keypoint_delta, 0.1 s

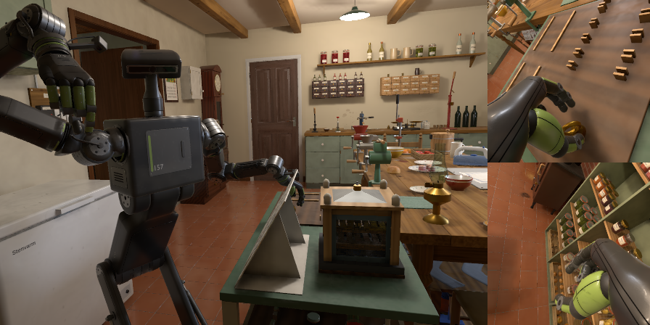R -300 26 609, 0 100 0, 71 0 -70, 22, tips 15 21 124, 15 72 125, 6 43 74, -10 40 66, -21 39 60. L 211 445 1415, 0 100 0, -77 0 -63, 43, tips 15 -18 125, 24 -75 126, 6 -76 125, -10 -41 66, -21 -39 60. Base. Camera 514, -1 17 99, 100 4 0

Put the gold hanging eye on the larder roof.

R500500500502500497496500503t500500500i500500500m500500500r500500500l500500500 L487500511507501498492501501t499499499m500500499r500500500l500500500 B500500500
